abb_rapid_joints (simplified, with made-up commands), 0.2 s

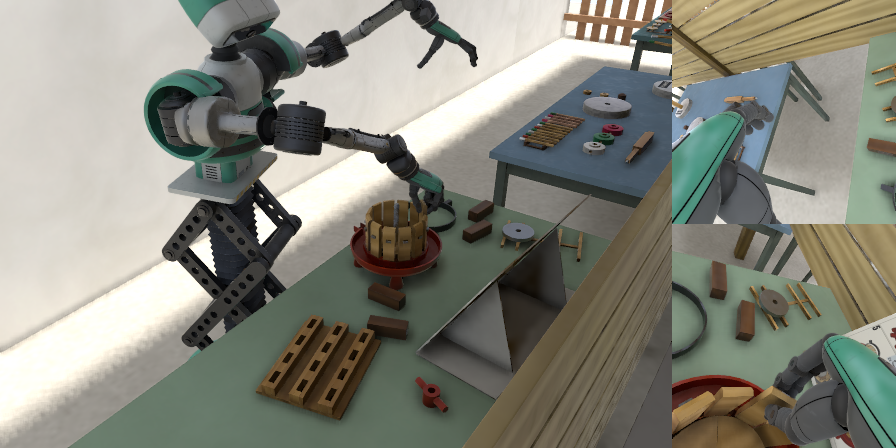R joints 100 14 -119 91 60 -38 69, 505 82 930, -3 6 -100, 87 50 0, 5, tips 18 34 124, 22 54 126, 6 54 124, -10 43 56, -22 42 51. L joints 56 75 -23 101 64 -92 33, 485 457 1193, -1 0 -100, -94 -34 1, 96, tips 15 32 111, 21 -125 111, 4 -125 113, -12 -126 108, -30 -122 88. Torso joints 324. Base. Camera 733 -1251 1695, -29 81 -52, 95 32 -3
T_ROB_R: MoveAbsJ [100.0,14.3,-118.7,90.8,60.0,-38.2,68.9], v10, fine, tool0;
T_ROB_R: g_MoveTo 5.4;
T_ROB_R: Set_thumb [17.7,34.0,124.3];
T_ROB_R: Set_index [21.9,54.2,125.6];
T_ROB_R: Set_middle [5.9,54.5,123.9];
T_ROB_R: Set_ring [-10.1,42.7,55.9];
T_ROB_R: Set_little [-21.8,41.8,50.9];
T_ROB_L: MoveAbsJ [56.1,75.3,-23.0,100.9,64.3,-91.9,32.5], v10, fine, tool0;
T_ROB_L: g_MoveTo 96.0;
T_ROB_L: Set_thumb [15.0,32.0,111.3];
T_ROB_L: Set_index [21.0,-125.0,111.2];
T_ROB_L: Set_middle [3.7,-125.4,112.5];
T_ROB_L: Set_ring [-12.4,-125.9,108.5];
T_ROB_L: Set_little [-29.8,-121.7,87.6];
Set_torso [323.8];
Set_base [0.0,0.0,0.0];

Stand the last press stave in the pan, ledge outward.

T_ROB_R: MoveAbsJ [99.1,14.6,-118.1,87.5,68.0,-35.7,62.1], v80, fine, tool0;
T_ROB_R: g_MoveTo 0.0;
T_ROB_R: Set_thumb [18.0,59.3,113.8];
T_ROB_R: Set_index [20.2,40.5,120.0];
T_ROB_R: Set_middle [5.4,45.8,119.1];
T_ROB_R: Set_ring [-10.5,42.2,55.6];
T_ROB_R: Set_little [-21.4,41.8,50.8];
T_ROB_L: Set_thumb [15.1,31.9,111.5];
T_ROB_L: Set_index [20.9,-124.7,111.7];
T_ROB_L: Set_middle [3.8,-125.2,111.8];
T_ROB_L: Set_ring [-12.5,-126.5,108.6];
T_ROB_L: Set_little [-29.8,-121.8,87.6];
Set_base [-0.1,-0.1,0.0];
